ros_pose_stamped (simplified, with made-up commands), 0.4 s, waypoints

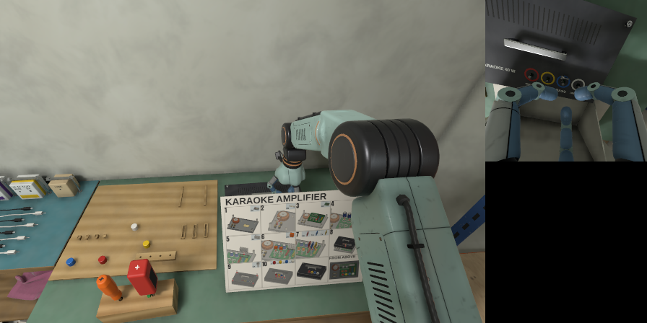R 590 47 135, -3 0 -100, -20 -98 1, 29, tips 0 -23 133, 20 11 133, -20 12 133. Base. Camera 55 209 762, 75 -1 -66, -2 -100 0
pose: {position: {x: 0.5901, y: 0.0473, z: 0.1347}, orientation: {x: 0.995, y: -0.101, z: -0.015, w: 0.004}}
gripper: {position: 0.0294}
thumb: {thumb_x: 0.0000, thumb_y: -0.0227, thumb_z: 0.1326}
index: {index_x: 0.0196, index_y: 0.0113, index_z: 0.1326}
middle: {middle_x: -0.0195, middle_y: 0.0116, middle_z: 0.1328}
base: {forward: 0.0000, left: 0.0000, turn_left: 0.000}

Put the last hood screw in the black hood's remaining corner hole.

pose: {position: {x: 0.5904, y: 0.0480, z: 0.0712}, orientation: {x: 0.996, y: -0.089, z: -0.003, w: 0.003}}
thumb: {thumb_x: 0.0000, thumb_y: -0.0217, thumb_z: 0.1326}
index: {index_x: 0.0192, index_y: 0.0114, index_z: 0.1326}
middle: {middle_x: -0.0190, middle_y: 0.0112, middle_z: 0.1327}
